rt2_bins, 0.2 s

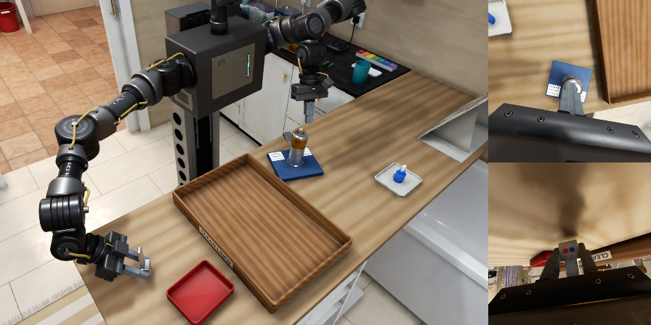R 483 -650 885, 45 58 -68, -79 61 -1, 33. L 489 10 1066, 29 -15 -95, -46 -89 0, 0. Base. Camera 999 -842 1728, -51 54 -67, 70 71 5

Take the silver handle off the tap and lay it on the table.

0 129 129 144 119 117 138 255 128 128 128 128 128 128 255 128 128 128
